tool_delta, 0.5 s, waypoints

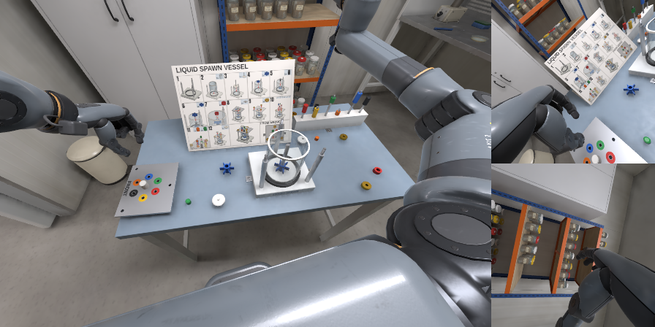R 326 125 781, 60 21 77, -64 -45 62, 96, tips 16 -31 110, 31 124 111, 6 126 112, -20 124 109. L -279 309 286, 0 100 0, -18 0 -98, 14, tips 16 -25 123, 25 -67 125, 6 -43 75, -13 -40 66. Base. Head -15 54. Camera 532, 0 81 59, 100 0 0

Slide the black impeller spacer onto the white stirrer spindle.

R519481511556532527500t500500500i500500500m500501500r500500500 L500500499500500500499t500500500i500501500m500500500r500500500 B500500500
